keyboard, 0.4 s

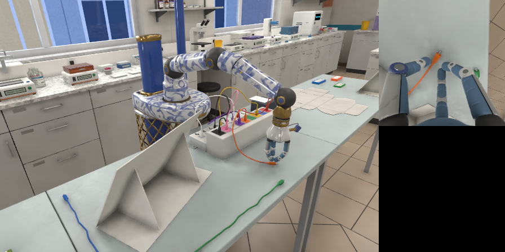R 316 546 837, -5 100 1, -16 0 -99, 18, tips 0 -34 147, 8 4 147, -7 4 147. Base. Camera 593, -2 42 91, 100 4 0

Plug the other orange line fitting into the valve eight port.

> a1 f22 e1 l2 x1
